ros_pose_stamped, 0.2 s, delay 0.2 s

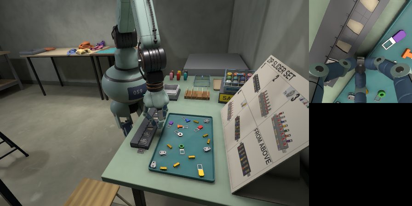R 433 -119 54, 0 0 -100, 75 66 0, 14, tips 0 -15 146, 13 8 146, -14 8 146. Base. Camera 878 -403 433, -75 46 -48, 56 82 -8
pose: {position: {x: 0.4326, y: -0.1194, z: 0.0538}, orientation: {x: -0.412, y: -0.911, z: 0.000, w: 0.002}}
gripper: {position: 0.0145}
thumb: {thumb_x: 0.0000, thumb_y: -0.0151, thumb_z: 0.1462}
index: {index_x: 0.0127, index_y: 0.0078, index_z: 0.1462}
middle: {middle_x: -0.0136, middle_y: 0.0078, middle_z: 0.1462}
base: {forward: 0.0000, left: 0.0000, turn_left: 0.000}

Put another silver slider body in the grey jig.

pose: {position: {x: 0.4118, y: -0.1332, z: 0.0492}, orientation: {x: -0.056, y: -0.998, z: 0.004, w: 0.000}}
gripper: {position: 0.0000}
thumb: {thumb_x: 0.0000, thumb_y: -0.0110, thumb_z: 0.1443}
index: {index_x: 0.0077, index_y: 0.0042, index_z: 0.1434}
middle: {middle_x: -0.0090, middle_y: 0.0054, middle_z: 0.1440}
base: {forward: -0.0001, left: 0.0001, turn_left: 0.000}
